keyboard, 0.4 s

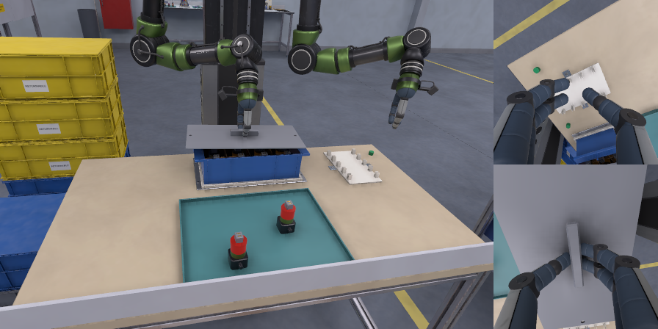R 15 411 882, -2 100 5, -12 -5 99, 8, tips 0 -12 144, 12 12 146, -12 12 146. L 495 371 917, 0 100 0, -35 0 -94, 17, tips 0 18 145, 12 -17 147, -12 -17 146. Base. Camera 561, 3 52 86, 100 -5 0

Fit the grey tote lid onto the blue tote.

R> d2 w1 q1 x8
